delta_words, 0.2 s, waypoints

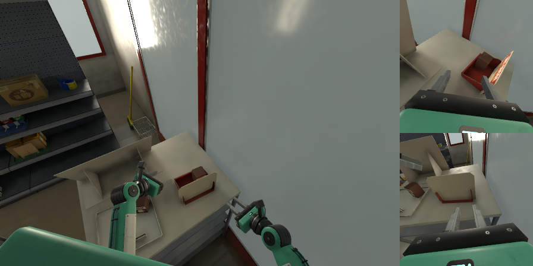R 142 725 310, -52 45 73, 81 -1 58, 30. L -173 681 409, 40 62 68, 86 0 -51, 76. Base. Head 12 44. Camera 865, 0 70 72, 100 0 0

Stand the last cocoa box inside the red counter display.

R right 0 tipaway 0 L left 46 down 15 near 25 ccw 8 B500500500
